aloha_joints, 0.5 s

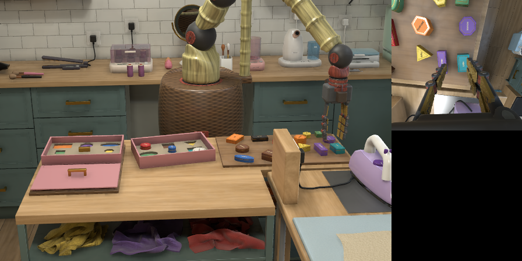R joints -44 34 25 73 -1 49 33, 515 470 80, 0 -2 -100, -21 98 -2, 49. Torso joints 267. Camera 2557 -9 829, -94 0 -34, 0 100 -1
[-0.773, 0.587, 0.430, 1.283, -0.016, 0.851, 0.568, 0.37, 0.267]

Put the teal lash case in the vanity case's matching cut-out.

[-0.792, 0.629, 0.421, 1.243, -0.008, 0.849, 0.582, 0.37, 0.267]
